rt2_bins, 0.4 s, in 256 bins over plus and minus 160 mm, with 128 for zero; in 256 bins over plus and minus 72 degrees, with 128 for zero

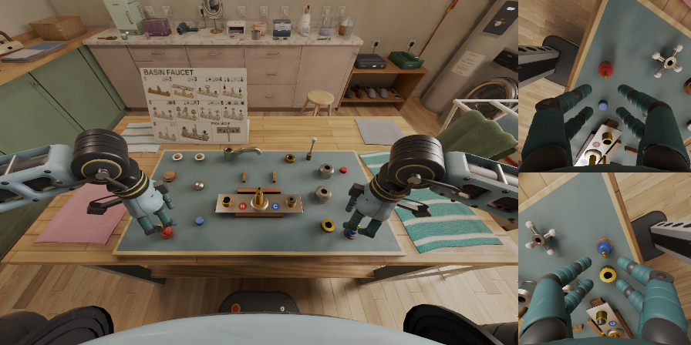R 315 -253 108, 0 0 -100, -90 43 0, 34, tips 19 -25 131, 19 25 131, -19 25 131, -19 -25 131. L 320 244 118, 0 -1 -100, 90 43 0, 34, tips 19 25 131, 19 -25 131, -19 -25 131, -19 25 131. Base. Head 0 51. Camera 128 0 536, 63 0 -78, 0 -100 0

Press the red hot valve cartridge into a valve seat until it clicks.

0 128 128 128 128 128 128 177 128 128 128 128 128 128 128 128 128 128 128 128 128 131 123 128 128 128 178 128 128 128 128 128 128 128 128 128 128 128 128 128 128 128 128 128
